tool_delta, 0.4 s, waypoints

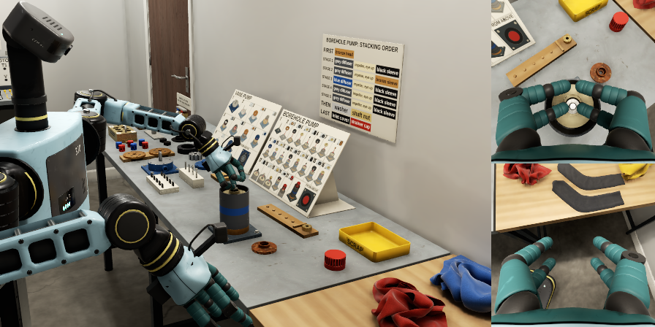R -24 467 724, 62 77 18, 27 0 -96, 56, tips 19 -36 131, 19 36 131, -19 36 131, -19 -36 131. L -11 555 1535, 64 77 -9, -14 0 -99, 5, tips 19 10 109, 19 -11 109, -19 -14 111, -19 13 110. Base. Camera 708, 0 30 95, 100 0 0

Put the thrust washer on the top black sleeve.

R500500500500500500501t500500500i500501500m500501500r500500500 L500500500500500500522t500511500i500489500m500512481r500489482 B500500500
